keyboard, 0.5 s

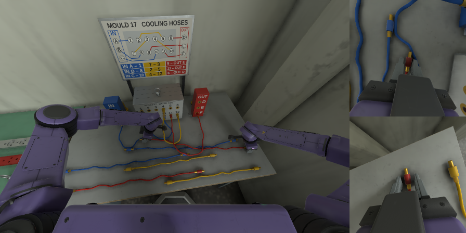R 443 670 286, 39 92 -2, -5 0 -100, 34. L -189 661 342, -39 92 -2, -4 0 100, 23. Base. Head 0 52. Camera 1537, 0 79 62, 100 0 0

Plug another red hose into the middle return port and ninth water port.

L> f10 s1
